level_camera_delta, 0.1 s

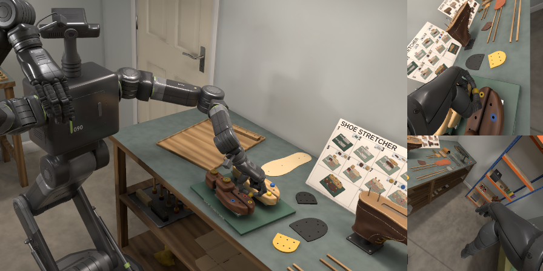R -317 445 928, 0 100 0, 74 0 -68, 96, tips 15 -12 123, 21 106 124, 4 106 125, -13 107 122, -28 104 102. L 219 918 1281, 1 100 0, -98 0 19, 6, tips 18 -32 107, 19 -60 108, 7 -45 63, -10 -43 56, -22 -42 51. Base. Camera 1022, 3 47 88, 100 -6 0

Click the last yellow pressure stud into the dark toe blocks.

R500499501500500500500 L500503500500500500494t500493496i501508496m500500501r500500500l501501501 B500500500
